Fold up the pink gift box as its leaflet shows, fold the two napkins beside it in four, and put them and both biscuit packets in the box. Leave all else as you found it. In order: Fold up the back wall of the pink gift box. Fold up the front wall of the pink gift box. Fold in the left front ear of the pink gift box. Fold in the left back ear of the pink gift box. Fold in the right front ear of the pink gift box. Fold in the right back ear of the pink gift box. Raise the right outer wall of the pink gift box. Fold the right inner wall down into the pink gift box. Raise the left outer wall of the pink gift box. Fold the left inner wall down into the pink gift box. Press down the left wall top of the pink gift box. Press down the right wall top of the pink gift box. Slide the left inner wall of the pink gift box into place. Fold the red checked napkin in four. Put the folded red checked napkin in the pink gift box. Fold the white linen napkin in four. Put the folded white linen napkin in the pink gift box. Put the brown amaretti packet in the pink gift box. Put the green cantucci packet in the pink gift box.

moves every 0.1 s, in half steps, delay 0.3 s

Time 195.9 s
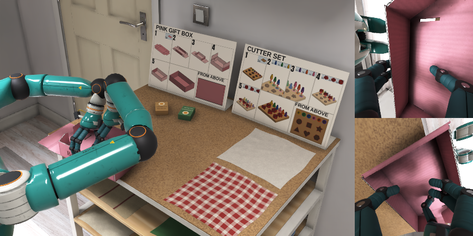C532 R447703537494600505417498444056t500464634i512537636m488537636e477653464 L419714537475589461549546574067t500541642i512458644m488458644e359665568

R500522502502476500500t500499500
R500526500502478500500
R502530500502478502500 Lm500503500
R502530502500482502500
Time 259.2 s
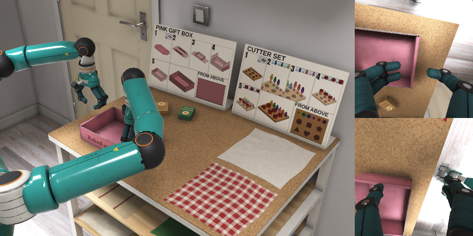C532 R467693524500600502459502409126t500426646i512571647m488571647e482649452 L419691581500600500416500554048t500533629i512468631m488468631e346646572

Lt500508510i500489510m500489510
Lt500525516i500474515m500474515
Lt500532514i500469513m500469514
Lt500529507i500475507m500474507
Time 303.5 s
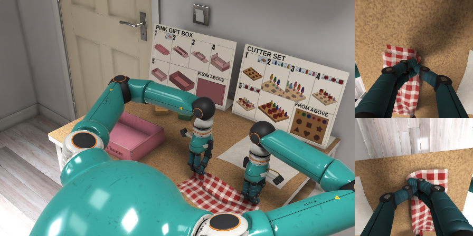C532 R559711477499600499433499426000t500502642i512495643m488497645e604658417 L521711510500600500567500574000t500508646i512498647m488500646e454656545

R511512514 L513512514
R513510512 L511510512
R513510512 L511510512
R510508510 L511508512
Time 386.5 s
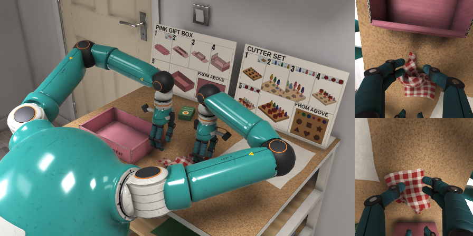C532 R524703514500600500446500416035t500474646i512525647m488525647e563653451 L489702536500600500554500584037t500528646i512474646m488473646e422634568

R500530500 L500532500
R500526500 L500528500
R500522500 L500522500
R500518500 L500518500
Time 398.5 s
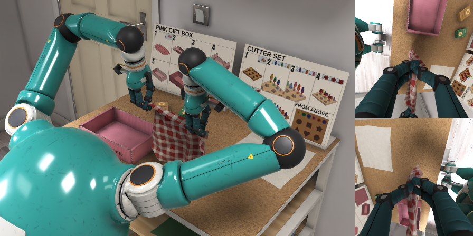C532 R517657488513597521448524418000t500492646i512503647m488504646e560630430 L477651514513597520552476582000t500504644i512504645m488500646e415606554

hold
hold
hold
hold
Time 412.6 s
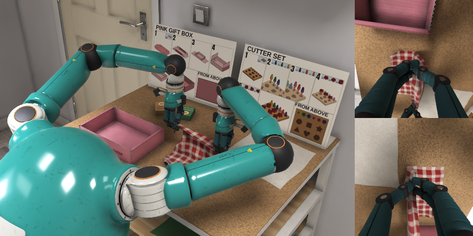C532 R539700524501600500446500416000t500492646i512503647m488504646e563652453 L498693548500600501554499584000t500504644i512504645m488500646e426636568

R485510489500498500500 L482518481
R485512489 L482520481
R484516489 L480524482
R484520489 L480526482
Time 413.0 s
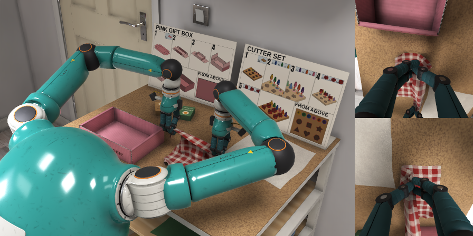C532 R537703521500600500446500416000t500492646i512503647m488504646e563653452 L495696545499600500554500584000t500504644i512504645m488500646e424637569

R485520489 L482528483
R487520488 L483530485
R488520490 L485530487
R488520492 L485528489
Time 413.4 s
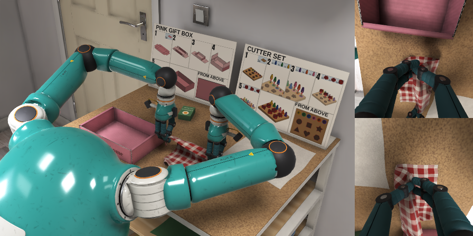C532 R533706519500600500447500416000t500492646i512503647m488504646e564655451 L491701541499600500554500584000t500504644i512504645m488500646e422639570

R491520494 L488526490
R493518495 L490526492
R493518495 L491524494
R493516495 L493522495
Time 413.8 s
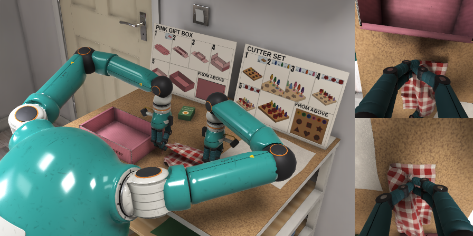C532 R531711517500600500446500416000t500492646i512503647m488504646e564656450 L487707538499600500554500584000t500504644i512504645m488500646e421641571

R495514497 L495520495
R498512498 L495520497
R498512498 L495518497e500500500
R496510499e500498500 L496514499
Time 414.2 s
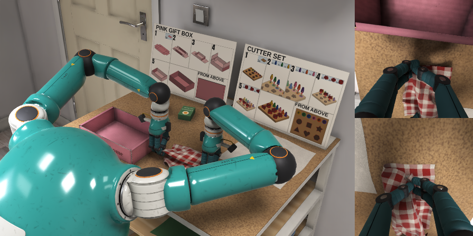C532 R529714516500600500447500416000t500492646i512503647m488504646e564658450 L486713537499600500554500584000t500504644i512504645m488500646e421644572

R498506498 L498506498
hold
hold
hold
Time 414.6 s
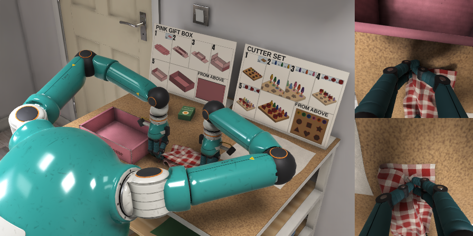C532 R528717516500600500447500415000t500492646i512503647m488504646e564659450 L485716536499600500554500584000t500504644i512504645m488500646e421644572

hold
hold
hold
hold
hold
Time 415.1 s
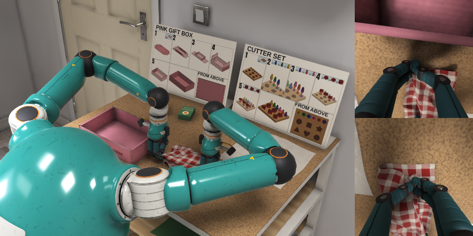C532 R528717516500600500447500415000t500492646i512503647m488504646e564659450 L485716536499600500554500584000t500504644i512504645m488500646e421645572

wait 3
R498504498 Lm500519489
R497508495t500520489i500485492m500487493 L500500498500500498500t500484490i500510494m500513492
R497506495t500505496i500500497m500500498 L499500496t500500498i500494500m500497498
R497502495t500499499i500505499m500505500 L497500496t500503501i500490502m500493500
R495500493t500489500i500514500m500513501 Lt500514502i500483502m500485501
R495500493t500493501i500509501m500509501 L500500498t500510503i500491502m500488502
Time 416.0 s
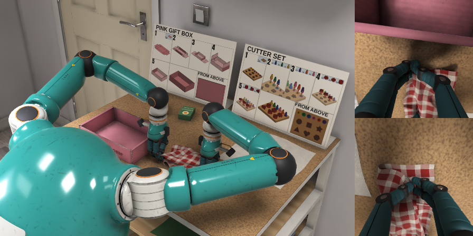C532 R528718515500600500446500416000t500492646i512504647m488504646e564659449 L485716536500600500554500584000t500504644i512503645m488500646e421645572

R495500495t500488501i500512501m500512501 L499500496t500515501i500487500m500484500
R497500495t500496500i500504500m500504500 L497500496t500504500i500496500m500495500
R496500493t500492500i500508500m500508500 L497498496t500509500i500489500m500491500
R495500493t500497500i500504500m500503500 Lt500503500i500494500m500497500
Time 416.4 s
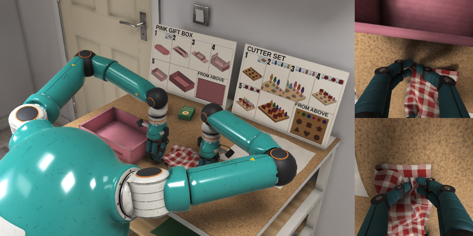C532 R527718514500600500446500416013t500485645i512514647m488514647e565659449 L484716535500600500554500584009t500514646i512489647m488488647e420644572

R495500495t500494500i500506500m500506500 L500498498t500507500i500491500m500493500
R497500496i500504500 L498496498
Lt500503500
R500498498m500502500 L500496500
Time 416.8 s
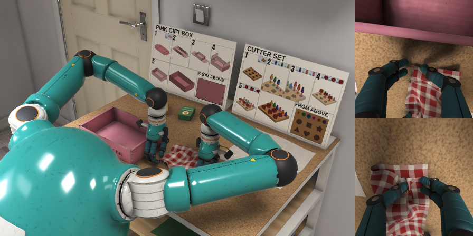C532 R526718512500600500446500416027t500477645i512521647m488521647e565659448 L484716535500600500554500584026t500522646i512480646m488479646e420644572

R500492498 L500488500
R500484500 L500480500
R500478500500502500500 L500474500
R500472500 L502468500
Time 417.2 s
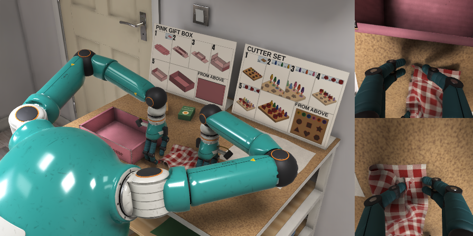C532 R526717512500600500446500416034t500474645i512525647m488525647e565659447 L484715534500600500554500584034t500526646i512475647m488475646e420644572

R502466500 L508464500
R503462495 L513464502
R503466493 L521468502
R502470491 L527472503
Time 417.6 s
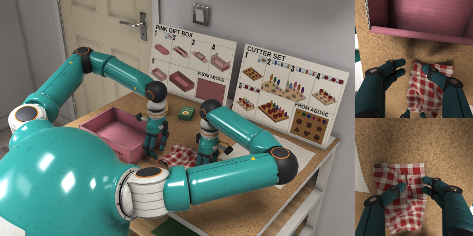C532 R526712512500600500446500416034t500474645i512525647m488525647e565657447 L484708534500600500554500584034t500526646i512475647m488475647e419641572

R502476491 L527480503
R503482493 L521486502
R502490498 L513492502
hold
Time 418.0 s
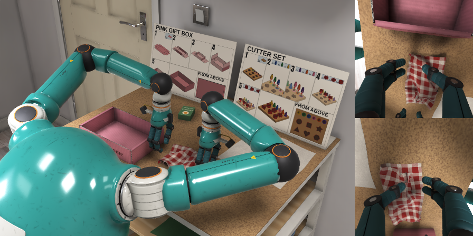C532 R527705510500600500446500416034t500474645i512525647m488525647e565654446 L489702535500600500554500584034t500526646i512475647m488475647e422638570

R500500500
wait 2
R500498500500506502500 L506496499500506500500
R498496502498512502500 L514494499500512500500
R499496504498514502500 L518492498500516500500
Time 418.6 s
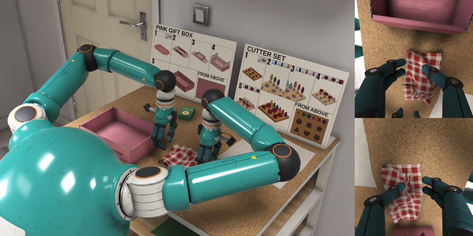C532 R527703509500600500446500416034t500474645i512525647m488525647e565652445 L491700535500600500554500584034t500526646i512475647m488475647e424638569

R499496504498516502500e500494502 L518494498500516500500
R499496504501518504500 L520494498500518500500
R497496505501518504500 L522492498500520500500
R499498504499522504500 L524492497498520500500
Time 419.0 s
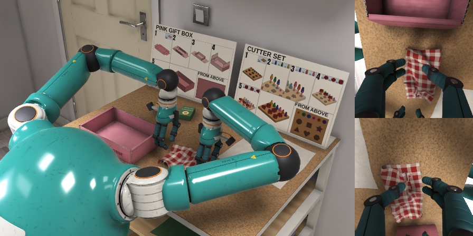C532 R527702510499600500440499420034t500474645i512525647m488525647e565652445 L493699535500600500560500580034t500526646i512475647m488475647e426638568

R497496507499524504500 L526490497500522500500
R497496507499524504500 L528492496500526498500
R499496504499526504500 L528490496500528498500
R497498505499530506500 L530492498500530500500
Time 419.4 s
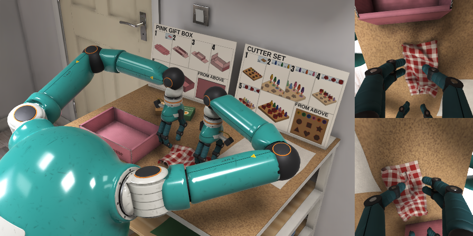C532 R526702511496600500429497430034t500474645i512525647m488525647e564652445 L498697535500600499571501571034t500526646i512475647m488475647e430638566

R497498505499532506500 L534492497500532500500
R499498506497532507500 L536494497500532500500
R499498506497534507500 L536494497500534498500
R497500505499536506500 L536494497498536498500
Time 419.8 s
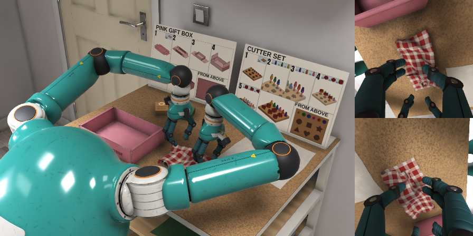C532 R525701512492600500416493445034t500474645i512525647m488525647e564652446 L504696534500600499584501554034t500526646i512475647m488475647e435639563

R496500503499536506500 L536498499498536500500
R496500503499536506500 L536500499500536500500
R497500505499536506500 L536500497500538498500
R496502503497536507500 L536500497500538498500
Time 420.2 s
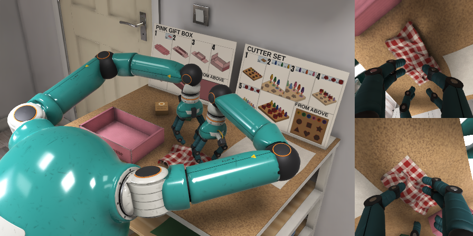C532 R525701513487599502406488469034t500474645i512525647m488525647e565652445 L512694533500600498595501531034t500526646i512475647m488475647e441640559

R498506500497536507500 L533502500500536498500
R498510500499534506500e501490485 L533504500500534500500e513504491
R498514500499532506500e501488484 L531504500500532500500e523508473
R498518502499528506500 L528506498500530500500e525510473
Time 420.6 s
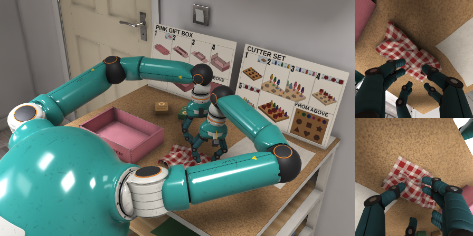C532 R524701514483598504402483496034t500474645i512525647m488525647e565652444 L520694533499600498600501503034t500526646i512475647m488475647e448642553

R498522500499528506500 L526508499500528500500
R498520500499526504500 L524504499500526498500
R498522500499524504500 L522506500500524500500
R500520500499522504500 L520506500500522500500
